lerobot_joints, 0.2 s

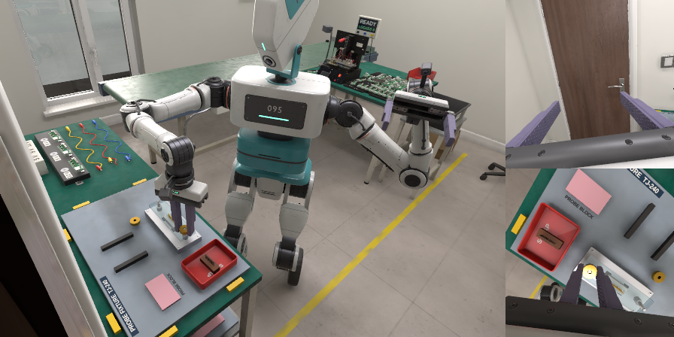R joints 88 33 -80 86 -92 98 59, 517 -170 70, 0 0 -100, -11 -99 0, 27. L joints 19 54 59 144 -96 90 22, 371 363 405, 98 -20 -7, -19 -98 2, 128. Torso joints 267. Base. Camera 1069 112 716, -80 -15 -58, -23 97 7
{"right_j1.pos": 88.1, "right_j2.pos": 33.1, "right_j3.pos": -80.5, "right_j4.pos": 86.0, "right_j5.pos": -92.2, "right_j6.pos": 98.3, "right_j7.pos": 58.7, "right_grip.pos": 21, "left_j1.pos": 19.2, "left_j2.pos": 54.4, "left_j3.pos": 59.5, "left_j4.pos": 143.8, "left_j5.pos": -96.4, "left_j6.pos": 90.1, "left_j7.pos": 21.7, "left_grip.pos": 100, "t1.pos": 266.8, "forward.pos": 0.0, "left.pos": 0.0, "turn_left.pos": 0.0}

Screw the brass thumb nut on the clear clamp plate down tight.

{"right_j1.pos": 87.8, "right_j2.pos": 32.9, "right_j3.pos": -80.0, "right_j4.pos": 85.7, "right_j5.pos": -92.6, "right_j6.pos": 98.6, "right_j7.pos": 83.6, "right_grip.pos": 13, "left_j1.pos": 19.2, "left_j2.pos": 54.4, "left_j3.pos": 59.4, "left_j4.pos": 143.8, "left_j5.pos": -96.4, "left_j6.pos": 90.1, "left_j7.pos": 21.7, "left_grip.pos": 100, "t1.pos": 266.8, "forward.pos": 0.0, "left.pos": -0.1, "turn_left.pos": 0.0}
